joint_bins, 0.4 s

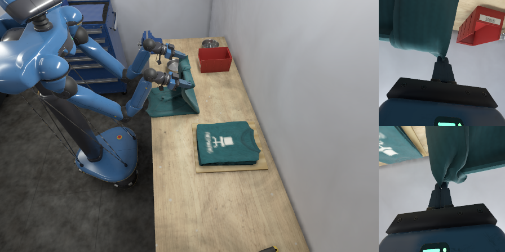R joints -10 31 119 -10 -85 5, 681 -147 1146, 91 -1 -41, 1 100 0, 4. L joints -13 32 117 -11 -84 6, 687 121 1147, 91 -1 -41, 1 100 0, 2. Torso joints 606. Base. Camera 528 -1027 1991, 11 57 -81, 99 -15 3

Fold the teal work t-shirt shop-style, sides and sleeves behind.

127 127 133 127 125 128 0 127 127 134 127 125 128 10 128 129 128 128
